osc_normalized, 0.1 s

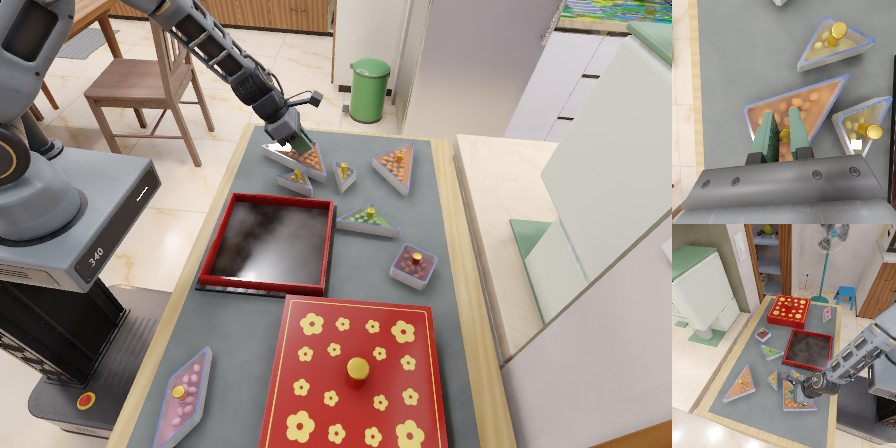R 492 335 65, 55 12 -83, 21 -98 0, 16. Camera 647 -380 599, -6 66 -75, 99 14 5

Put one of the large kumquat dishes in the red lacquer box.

[0.000, 0.002, 0.080, 0.000, 0.000, 0.000, 1.00]
